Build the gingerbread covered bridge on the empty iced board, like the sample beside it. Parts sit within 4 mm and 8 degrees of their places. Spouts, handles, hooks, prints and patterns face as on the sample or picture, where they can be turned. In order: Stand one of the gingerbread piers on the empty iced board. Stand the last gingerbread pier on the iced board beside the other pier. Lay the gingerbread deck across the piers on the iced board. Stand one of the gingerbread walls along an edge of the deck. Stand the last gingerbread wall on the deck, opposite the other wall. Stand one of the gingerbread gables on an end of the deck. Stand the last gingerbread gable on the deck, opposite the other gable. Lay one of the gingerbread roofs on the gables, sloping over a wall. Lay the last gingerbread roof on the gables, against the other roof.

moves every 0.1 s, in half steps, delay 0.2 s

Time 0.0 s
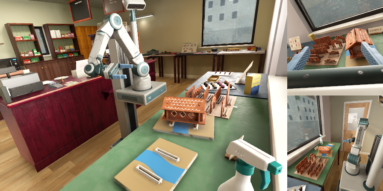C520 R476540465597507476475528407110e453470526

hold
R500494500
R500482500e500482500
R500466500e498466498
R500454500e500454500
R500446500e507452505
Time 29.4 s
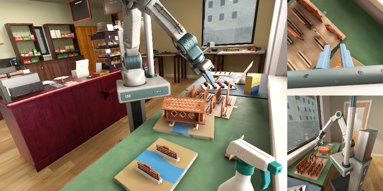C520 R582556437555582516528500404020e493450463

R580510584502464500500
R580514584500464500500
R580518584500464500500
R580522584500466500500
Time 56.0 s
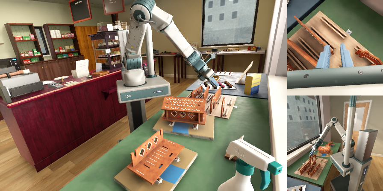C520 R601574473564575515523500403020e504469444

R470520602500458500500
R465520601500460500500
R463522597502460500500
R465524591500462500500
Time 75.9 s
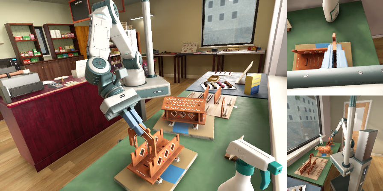C520 R494562342553572455436500424005e462469441

hold
hold
hold
hold
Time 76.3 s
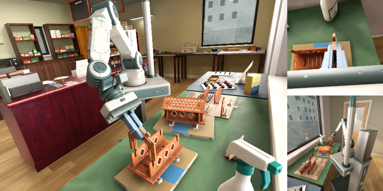C520 R494564341553572454435500424005e461471440

R500508500
R500518500
R500532500
R500540500
R500544500
R500542500
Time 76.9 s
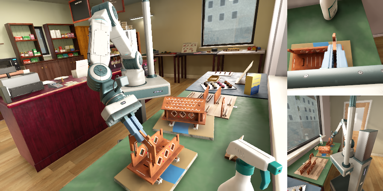C520 R494567341553572454435500424005e460472439

R500534500
R500524500
R500516500
R500512500
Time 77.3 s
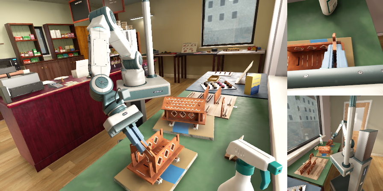C520 R494576341553572454435500424005e458477436

hold
hold
hold
R500500502502500500515
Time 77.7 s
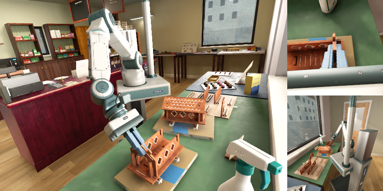C520 R494578341553572454435500424005e457479435

hold
R500500500
hold
R500496500
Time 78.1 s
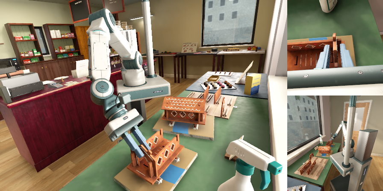C520 R494578341553572455435500424020e458479435

R496484503
R493464506
R491438508
R496418511
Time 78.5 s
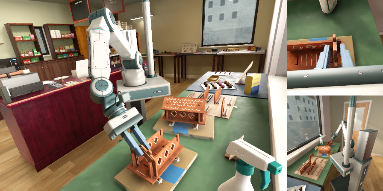C520 R493576342553572455435500424020e458478435

R520418527500508500500
R548430543500518500500
R569450559500524500500
R577466566498526500500
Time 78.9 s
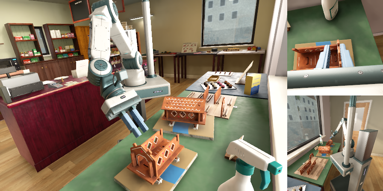C520 R495561346551572453432500427020e461468442

R577478570500528500500
R575484568500528500500e489468545
R563490559500524500500e447496521
R544496544502518500500e429514502
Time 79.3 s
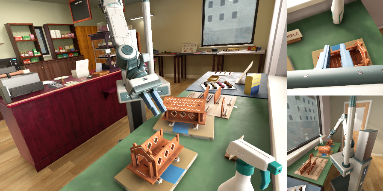C520 R510554359541571443419500441020e467455455

R535492532500514500500e448516494
R542494534500512500500e477510497
R554494546498518500500e502502498
R568496562500524500500e526496497
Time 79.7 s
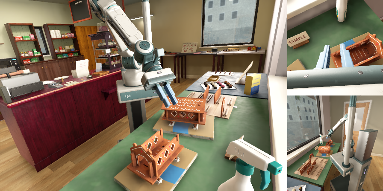C520 R520553368533572439412500452020e457456457

R578496572500528500500
R580498574500530500500
R580500574500530500500
R580502574500530500500
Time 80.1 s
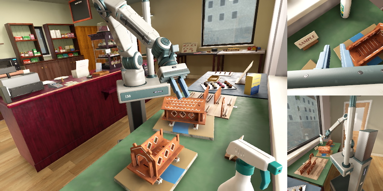C520 R534552381522572434405500468020e461456456

R578504574500530500500
R578506574500530500500e587516478
R578508574500528502500e591522475
R578510574500528502500e598528478
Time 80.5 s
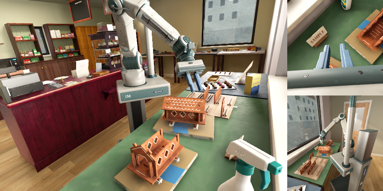C520 R550552396508572431401500490020e477455454

R578512574498530500500e603534483
R578516574498530500500
R576522574500528500500
R576526572500528500500
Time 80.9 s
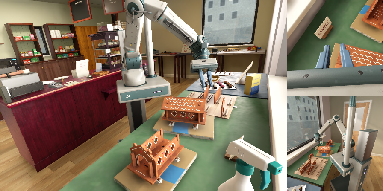C520 R567555412493571430401500510020e497461450

R574532573500528500500
R574538571500528500500
R572546571500526500500e605572513
R569550568500526500500e600578519
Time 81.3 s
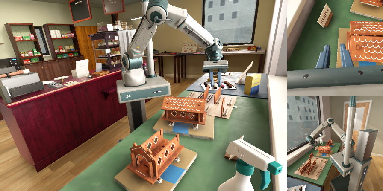C520 R582561427478571433405500530020e519471450

R568554564500524500500
R563554561498524500500
R546552544500518500500
R525546522500510500500
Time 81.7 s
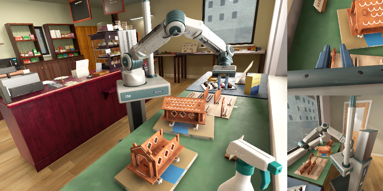C520 R597571441466571438412499547020e540486454

R507528505500504500500
hold
hold
hold
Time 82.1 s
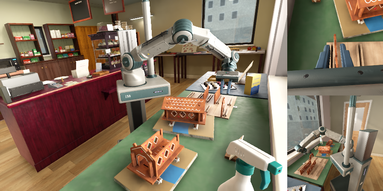C520 R602579445461571441416499554020e550496459

hold
R497510496500500498500
R494522491
R488540482
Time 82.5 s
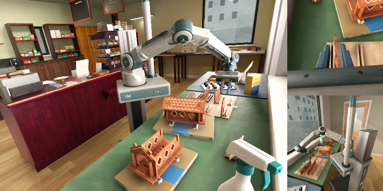C520 R602579445462571441416499554020e550496459

R487548478
R488544482
R491530487
R495516495
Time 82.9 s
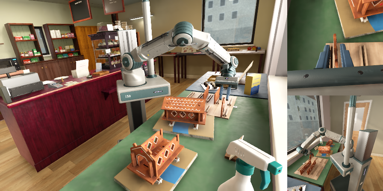C520 R599587442462571441416500554020e550499457

R498506498500500500486
R500502498
R500502498
hold
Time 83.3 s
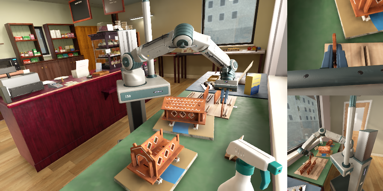C520 R599590441462571441416500554005e550501456

R498502500500500500497
hold
hold
R500486500500500500508e495496495
R498466498
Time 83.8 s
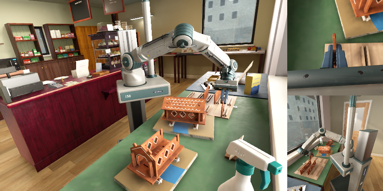C520 R599590441462571440416500554004e550501456

R492438491500496500500
R482418483500492500500
R470404471500486500500
R458402462500480500500e423414483
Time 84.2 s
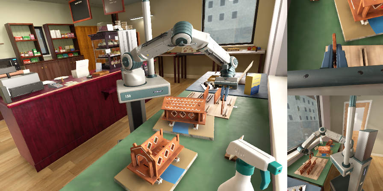C520 R598584440463571440415500553005e547497455

R450404455500476500500
R447406451500476500500
R445412448500474502500
R440420445500470502500
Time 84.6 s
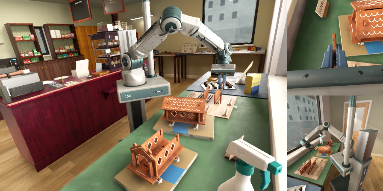C520 R590564433471571436409500541005e533480452

R433432440500466500500e381428508
R428442435500464500500e374436513
R423458430500462500500e375444519
R422470428500462500500e379450527
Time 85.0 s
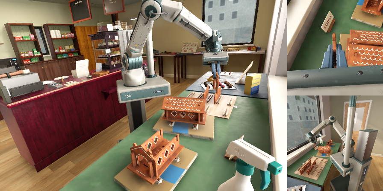C520 R578548421485571431402500521005e510463453

R420482428500460500500e384460530
R421490430500460500500e390472530
R421498430500460500500e397482527
R421504430500460500500e402494520
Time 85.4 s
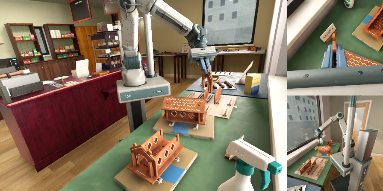C520 R562541407505571430400500493005e485453458

R418510429500460500500
R419516431500460498500
R419524431500460498500
R424528436500462500500
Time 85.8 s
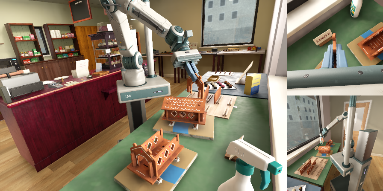C520 R546541392524571434406499465005e465451462

R443528450498470500500
R463522467498480500500
R473522477500486500500e487512488
R476520480500488500500e500504492
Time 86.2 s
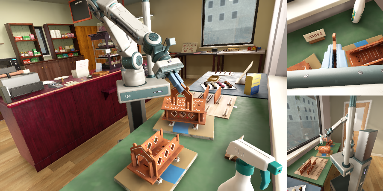C520 R530547380541570442419500442005e452455461

R474522481500488500500e500506492
R471524475500486500500e467532478
R465536468500482500500e407582456
R456546464500480500500e376618450
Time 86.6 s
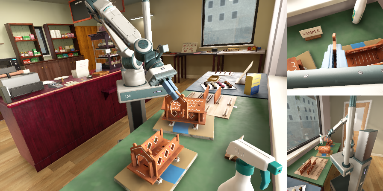C520 R525551375546570446425499434005e451457459

R464546473500482500500e405604462
R481540486498488500500e454564475
R495528495
hold
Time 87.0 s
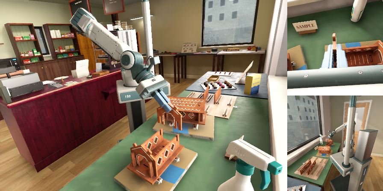C520 R517560369553571453433500426005e431476450

hold
hold
R500508502502500500500
R501518504
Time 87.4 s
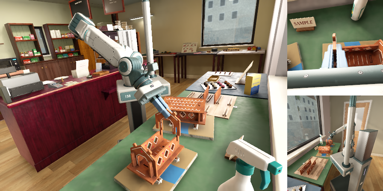C520 R516563368554570453435499424005e430479448

R500530502
R500540502
R500546500
R500544500
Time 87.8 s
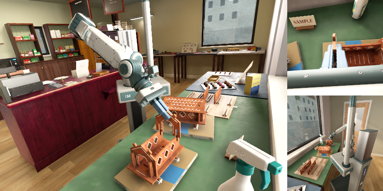C520 R516567368554571454435500424005e431479447

R500534500
R500522500
R500516500
R500514500
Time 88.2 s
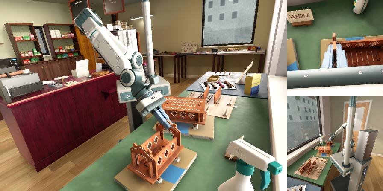C520 R517575368554570454435500424005e442475444

hold
R498502500
hold
hold
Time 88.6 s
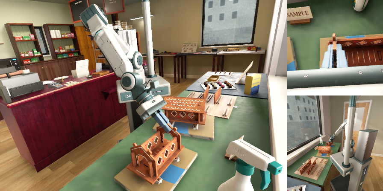C520 R517578368554571454435500424005e447473443

hold
hold
R500500500500498500515
hold
R498500500500500500500
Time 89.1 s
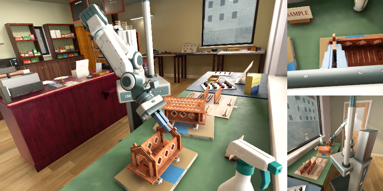C520 R516578368554571454435500424005e447473443

hold
R500492502e476510505
R495476503
R491450506
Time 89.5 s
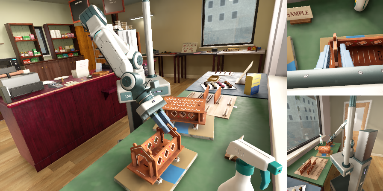C520 R517578368554571454435500424020e446474443

R492420510
R513414512504506501500
R554432516509516502500
R596460519511524504500
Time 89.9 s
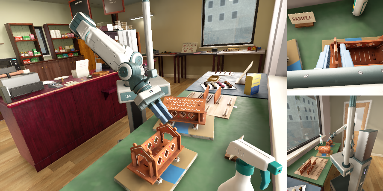C520 R515566370553571454435500424020e431479448

R609478523513528505500
R602488530513530503500e685420526
R593494536511528504500e668440535
R591494545509528504500e643458540
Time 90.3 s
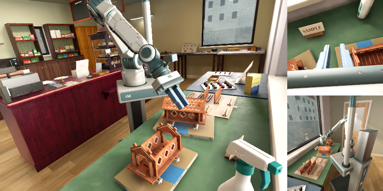C520 R533558374544576452423504436020e455461451

R589500557509530504500
R587504566509530502500
R586508574509530502500
R583510577509530504500
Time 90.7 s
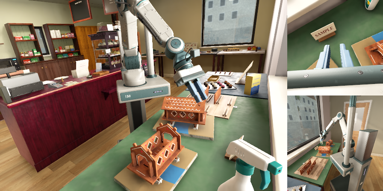C520 R552558384532580450411506454020e485452459

R581512579507528505500
R580512584505528503500
R577512586505528503500
R575512587505528503500
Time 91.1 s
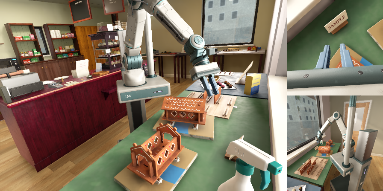C520 R569560400519584449404506473020e500452463

R573514587505526503500
R571514588502526502500
R567514590502528502500
R565516591501528504500
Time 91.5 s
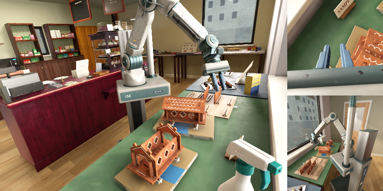C520 R585563418507586449400504493020e514455466

R564518593501528504500
R560518596500528502500
R557520599500528502500
R551522600498530502500
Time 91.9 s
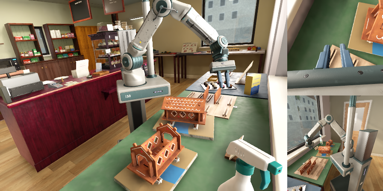C520 R598566437495586449401502513020e529462470

R543526601497530505500
R536528605497530505500
R524532607496528503500
R516536609496528503500
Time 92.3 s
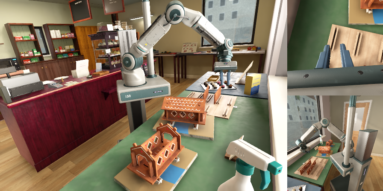C520 R608571458482585450406500534020e544471478

R511538606495528503500
R509540594495526503500
R503540565496518503500
R499534535498510500500
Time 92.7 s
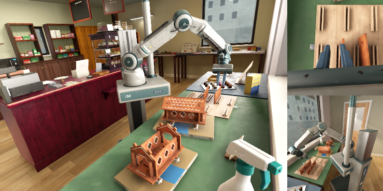C520 R611578481470583453415499552020e556481488

hold
R500506502
hold
hold
